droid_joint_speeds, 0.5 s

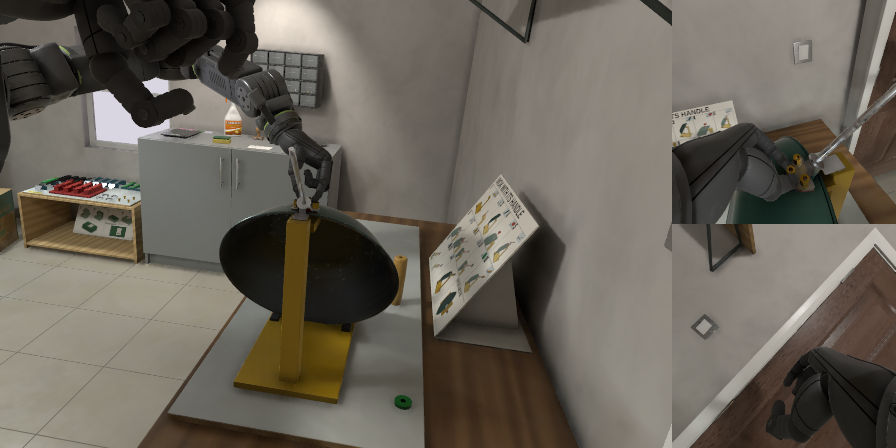R joints 84 63 -56 113 42 -65 50, 602 -279 509, 64 0 -77, 77 0 64, 11, tips 14 23 91, 14 56 92, 5 36 62, -8 34 55, -17 33 50. L joints 117 63 -121 109 83 -36 69, 564 215 312, 5 -52 -85, -99 -12 2, 0, tips 13 -31 104, 14 -49 105, 6 -37 60, -9 -34 53, -18 -33 48. Torso joints 785. Base. Camera 701 -532 538, -11 94 -33, 99 15 8

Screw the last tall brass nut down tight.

[0.00, 0.01, 0.00, 0.01, 0.00, 0.00, 0.00, 0.87, 0.000, 0.000, 0.000, 0.000, 0.000, 0.000, 0.000, 0.000, 0.000, 0.000, 0.000, 0.000, 0.000, 0.000, 0.000, -0.45, -0.14, 0.51, -0.58, 1.11, -0.50, -1.73, 1.00, -0.002, 0.001, 0.000, 0.000, 0.000, 0.000, 0.000, 0.000, -0.010, 0.000, 0.000, -0.007, 0.001, 0.000, -0.006, 0.000, 0.000, 0.000, 0.000]
